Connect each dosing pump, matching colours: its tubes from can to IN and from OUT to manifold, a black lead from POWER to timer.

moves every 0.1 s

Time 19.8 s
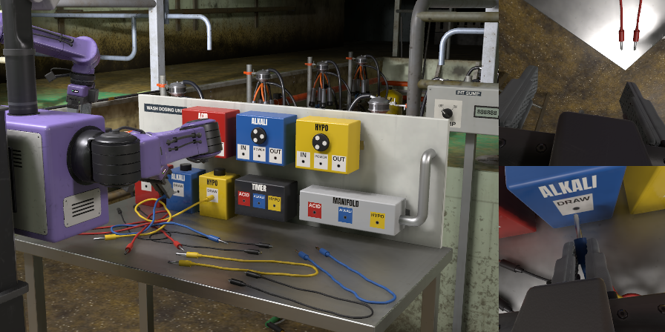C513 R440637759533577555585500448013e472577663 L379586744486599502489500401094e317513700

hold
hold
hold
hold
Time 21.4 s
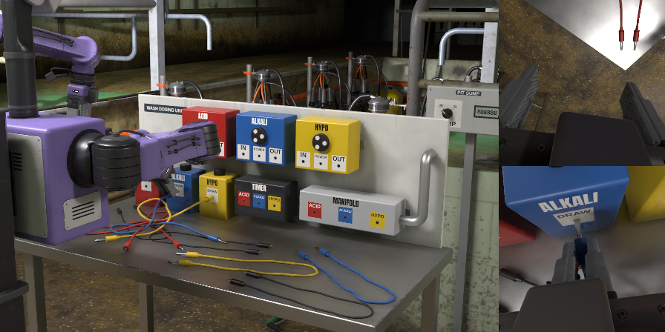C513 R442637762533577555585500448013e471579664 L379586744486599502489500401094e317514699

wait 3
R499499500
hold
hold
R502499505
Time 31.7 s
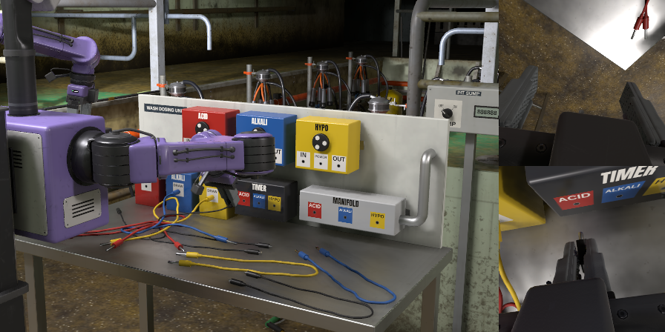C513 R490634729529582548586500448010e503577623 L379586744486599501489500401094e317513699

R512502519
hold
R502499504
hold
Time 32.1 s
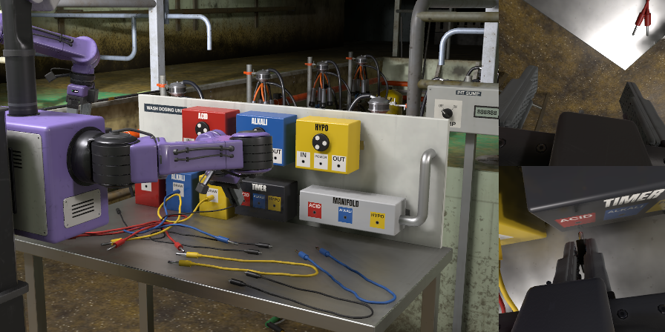C513 R493635732530582549585500448010e502578626 L379586744486599501489500401094e317513700

hold
hold
hold
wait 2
R501500500
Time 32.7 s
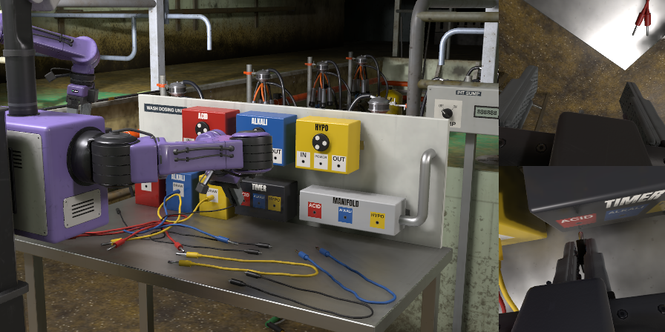C513 R492635732530582549585500448010e502578626 L379586744486599501489500401094e317513700

hold
hold
hold
R502500502
R504500505
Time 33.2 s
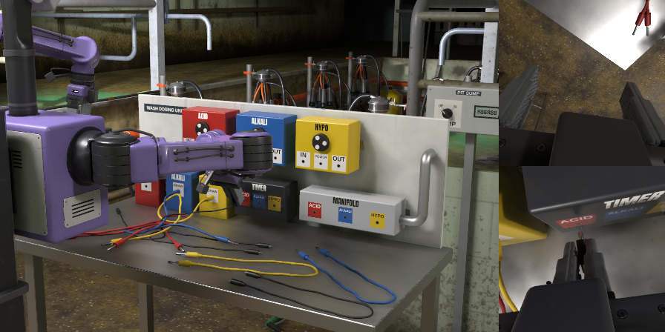C513 R493635732530582549585500448010e502578626 L379586744486599501489500401094e317513700

R506500509e498503505
R506500510e497504508
R505500508
hold
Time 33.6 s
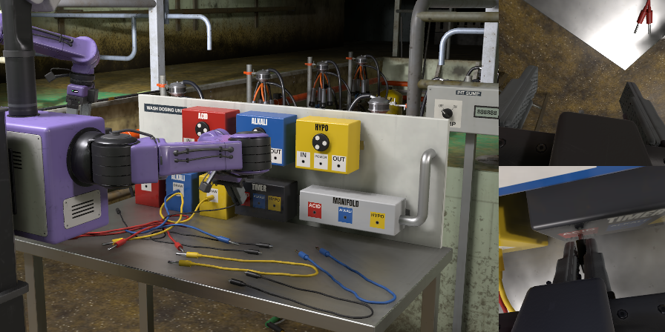C513 R494635735529583548585500448010e501579628 L379586744486599501489500401094e317514699

hold
hold
hold
R504500505
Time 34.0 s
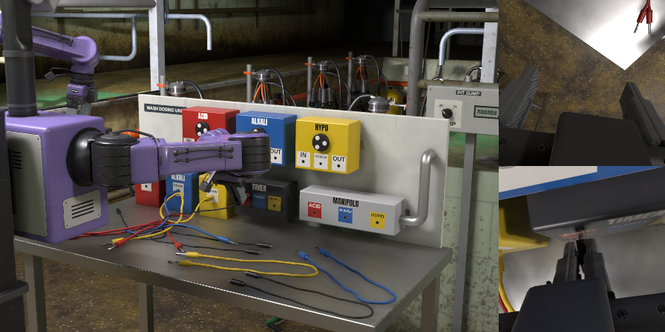C513 R494635735529583548585500448010e501579629 L379586743486599502489500401094e317514699

R506500508
R508500511
R509500512
R508500511
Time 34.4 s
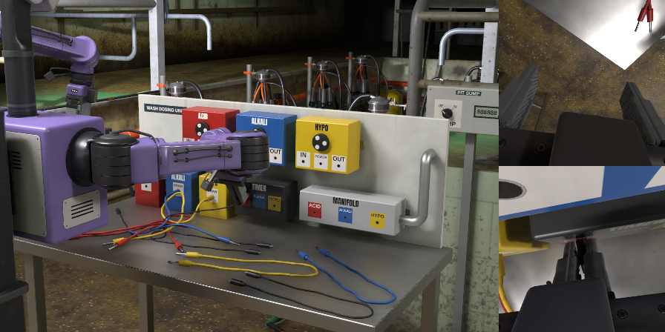C513 R495635736528584547586500448010e500578630 L379586743486599502489500401094e317514699

hold
hold
R507501510 L502502504
hold
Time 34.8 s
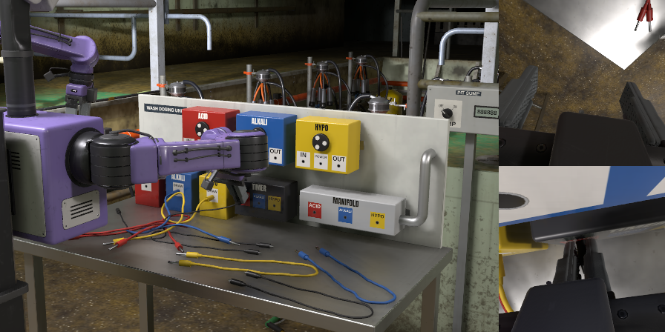C513 R495635737528584546586500448010e500578631 L379585743486599502489500401094e317514699

hold
R503501503
R499501498
R499501496
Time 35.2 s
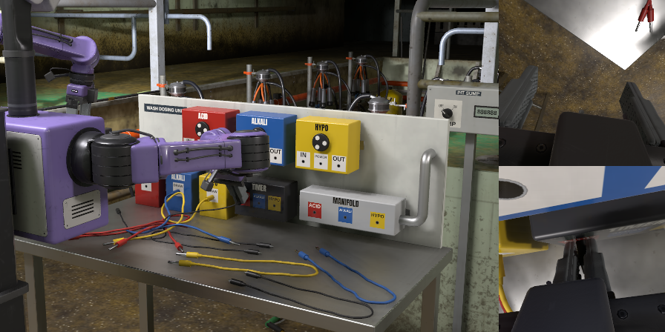C513 R495635737530583548585500448010e500578630 L379586744486599501489500401094e317514699

hold
hold
R498500498500500500500
R499500497
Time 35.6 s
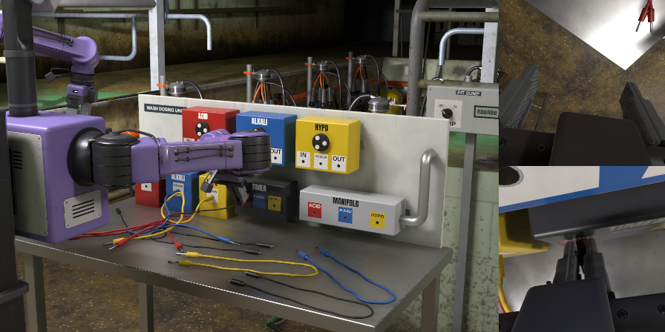C513 R495635737530582549585500448010e501578629 L379586744486599501489500401094e317514699

L501500499
R499500497
R500499499500500500500 L500499499
hold
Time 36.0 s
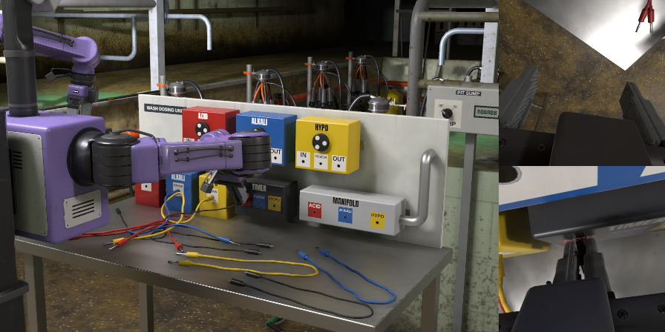C513 R495635737530581550586500448010e501578629 L379586744486599501489500401094e317514699

hold
hold
R500499499500500500500
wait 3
R500500499500500500519
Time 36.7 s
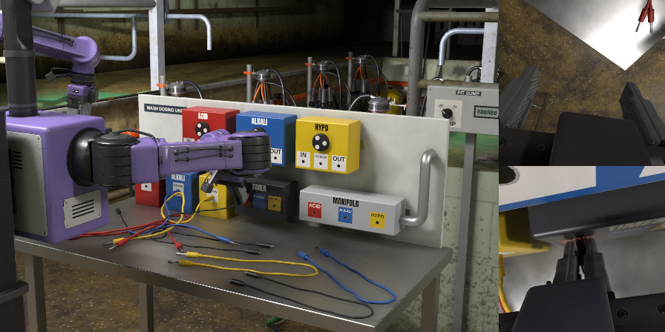C513 R495635737529581550586501448010e501578629 L379586744486599501489500401094e317514699

hold
R498501498499500500500
R498501498
L500500500
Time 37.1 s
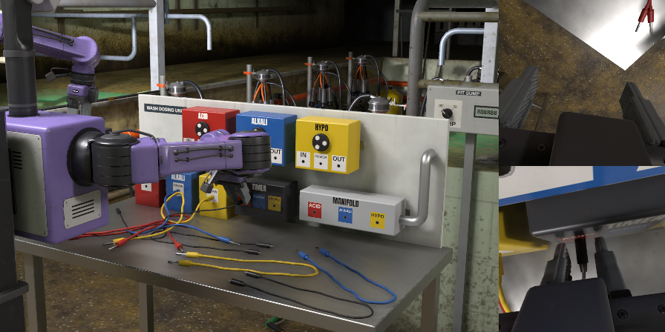C513 R495635736529582549586500448029e501578629 L379586744486599501489500401094e317514699

R498496497
R497491493
R494484486499502500500
R492478479499505501500
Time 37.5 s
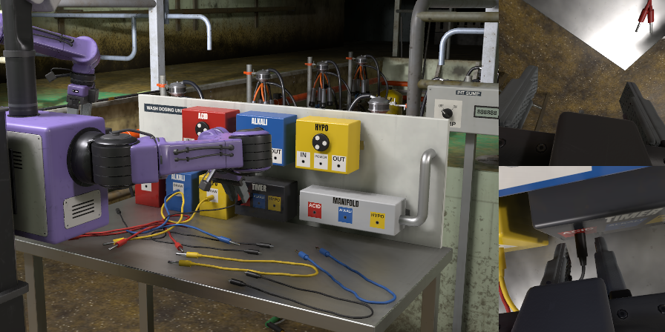C513 R494632734530582549585500448029e501577627 L379586744486599501489500401094e317514699

R494479472497513502500
R500485466496522503500e502488492
R506495461494532505500e500488497
R511502459493538507500e499490500
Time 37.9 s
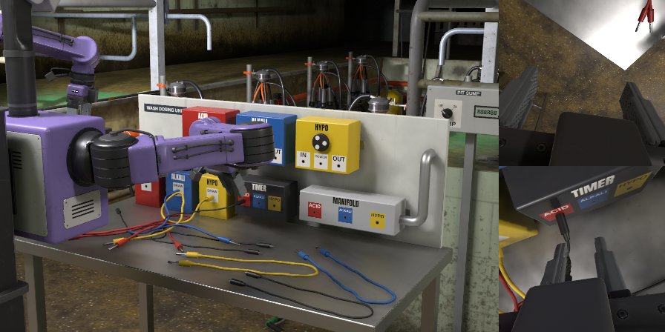C513 R493627723537585538571501430029e502572623 L379586744486599501489500401094e317514699

R513505458493542509500e499489500
R512506458494543510500e500491497
R511507458496544510500
R511507458497544511500
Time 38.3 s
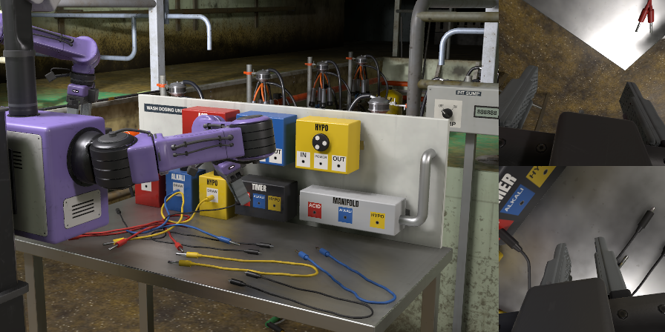C513 R497628708539591512528501404029e502569622 L379586744486599501489500401094e317514699

R511507459498543511500
R510506461499541511500e504497482
R507505468500535509500
R505504476500527506500
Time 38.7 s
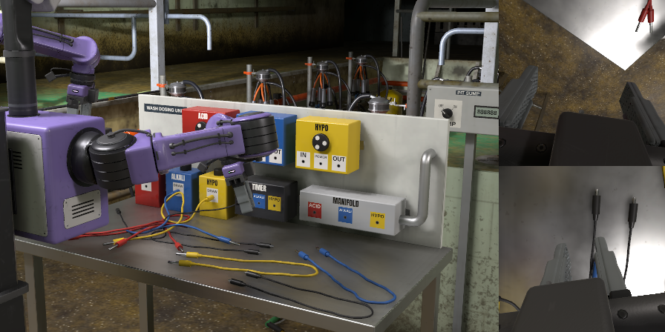C513 R501631694528596494478500402029e504567616 L379586744486599501489500401094e317514699

R503502486500516504500
hold
R500500498500502501500
hold
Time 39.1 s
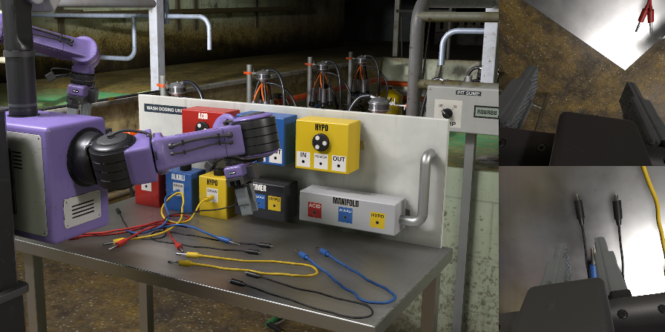C513 R501631691524597491465500406029e504566614 L379586744486599501489500401094e317514699

hold
R505508499499500496500
R510517497497500491500
R517532493494501484500
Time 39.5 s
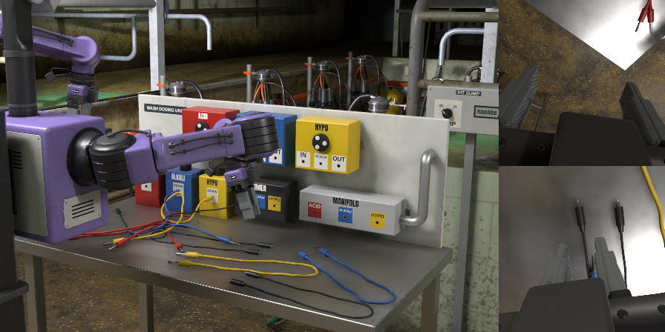C513 R503635690530595489464500407029e504567615 L379586744486599501489500401094e317514699

R522540492492501480500e497511520
R521541492493501481500e497515520
R516536494494500485500e497517518
R509525496497500491500e498512511
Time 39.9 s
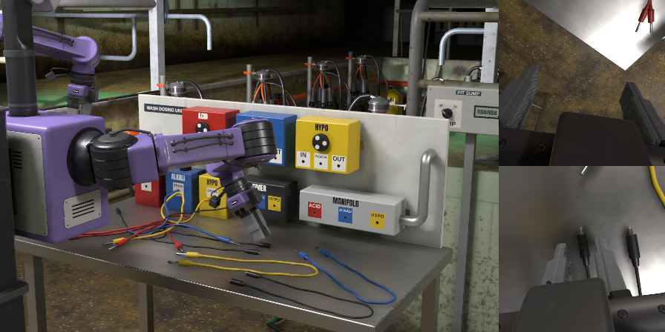C513 R510649688549585480463499407029e503571622 L379586744486599501489500401094e317513699

R503516498
hold
R500502500500500500470
hold
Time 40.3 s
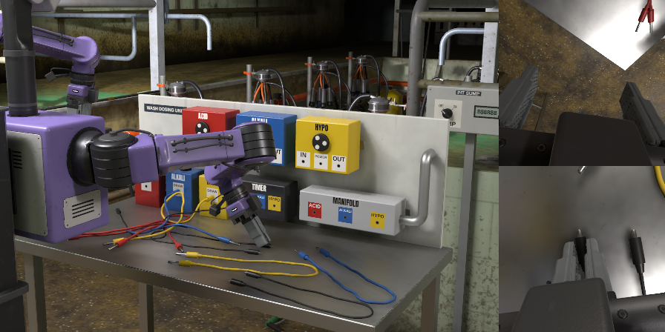C513 R511651687551584480463500407011e502573623 L379586744486599501489500401094e317513699

hold
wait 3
R500491500501499500500
R500481501500497500500
R500464503500490500500
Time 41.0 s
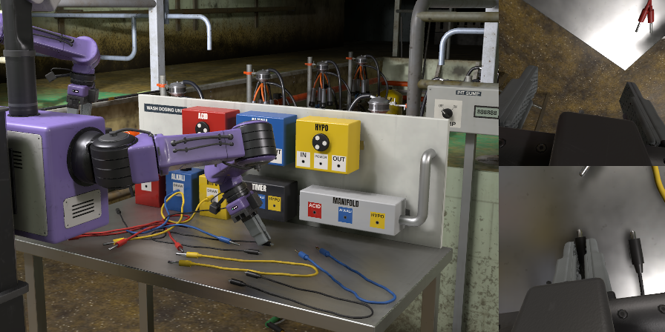C513 R511649687551584481464500407011e503571622 L379586744486599501489500401094e317513699

R499452505499482500500e503485481
R498443511500473499500e504487475
R496442517500466499500
R493445526500462499500
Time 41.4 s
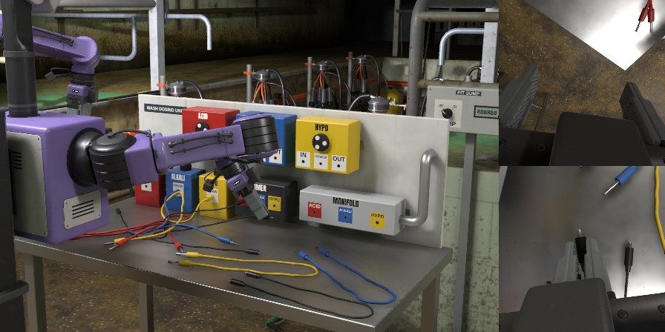C513 R510630691555584496493500400011e504567614 L379586744486599501489500401094e317514699

R490452534500461499500
R486468543500461499500e500500500
R483486549501460499500e500507507
R483510549501460499500e501516509
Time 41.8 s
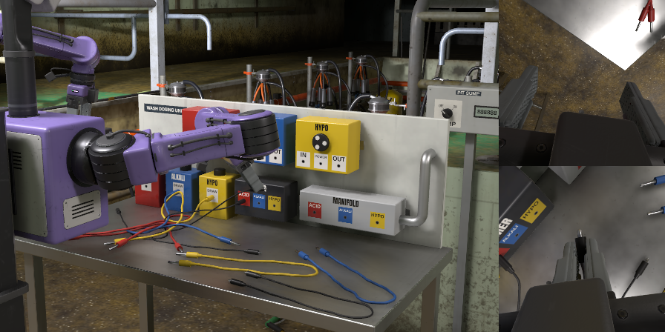C513 R506617705551583522540500408011e504565613 L379586744486599501489500401094e317514699

R484528545501460499500e502521506
R487542536501462499500
R492545528502466499500
R499538523502475500500
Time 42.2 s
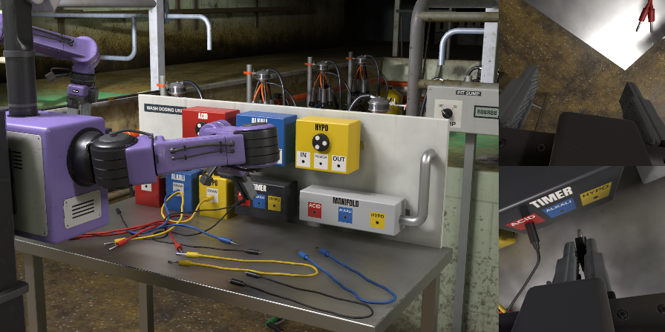C513 R501629719537582543577499436011e504573615 L379586744486599501489500401094e317514699

R504526520501484500500
R506513517500492500500
R506506512
R504502507
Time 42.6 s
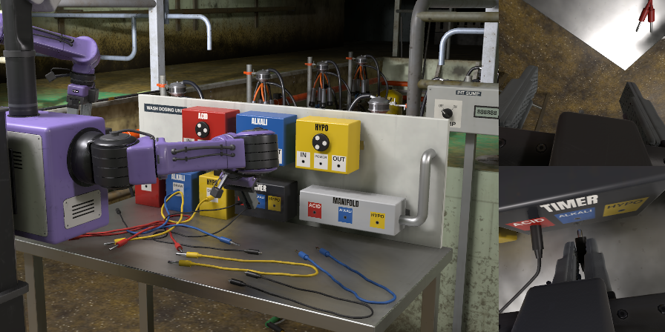C513 R503635725530582549585500448011e504575618 L379586744486599501489500401094e317514699

hold
hold
hold
R501500501
R503501504
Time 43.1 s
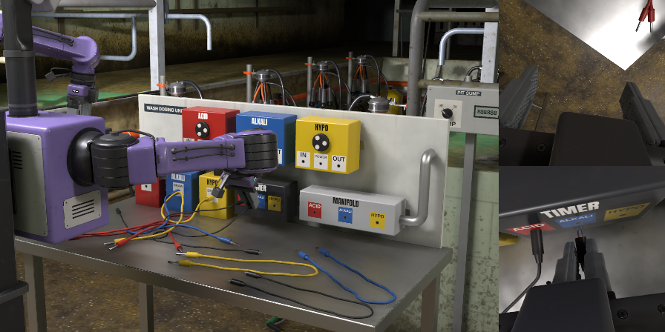C513 R503636726530582549585500448011e504575618 L379586744486599501489500401094e317514699

R505501507
R506501509
R504500507
R503500504500500500500
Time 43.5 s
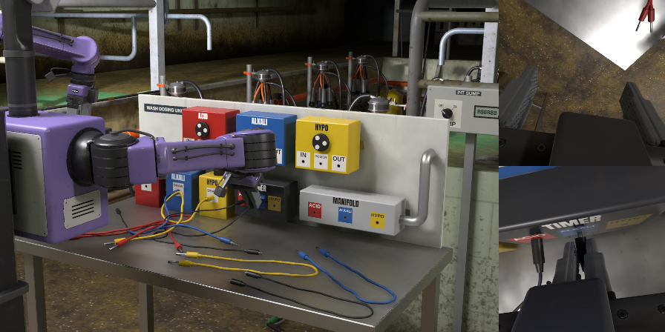C513 R505636728530582548585500448011e503575620 L379586743486599502489500401094e317514699

hold
hold
hold
R504500506
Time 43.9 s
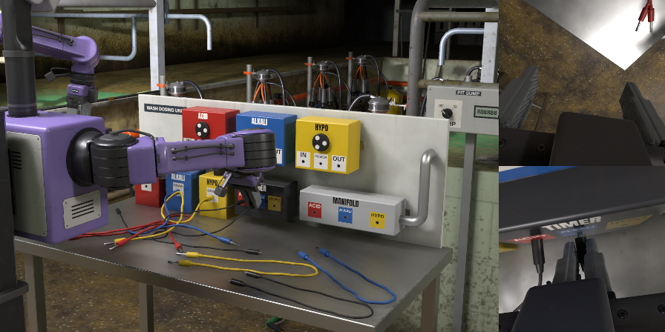C513 R505636728529582548585500448011e503575620 L379586743486599502489500401094e317514699

R507500509e499504504
R508500512
R509500514
R508500512
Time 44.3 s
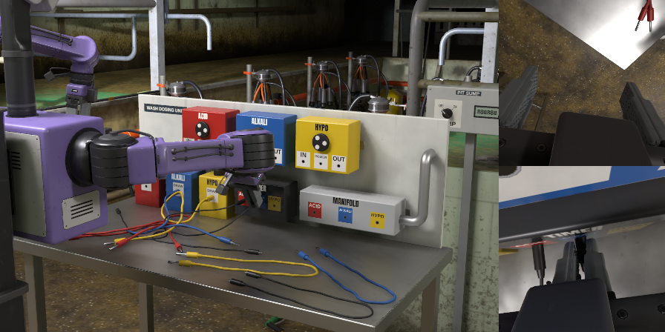C513 R506636729529584547585500448011e503576622 L379585743486599502489500401094e317514699

hold
hold
hold
R503501504
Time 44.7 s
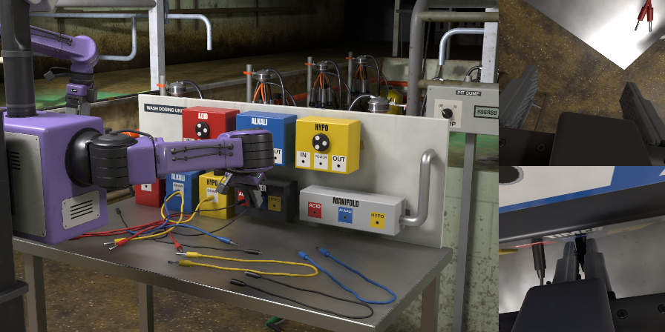C513 R506636729528584546585500448011e503576623 L379585743486599502489500401094e317514699

R499501497
R498501496
R498500496
R498500497
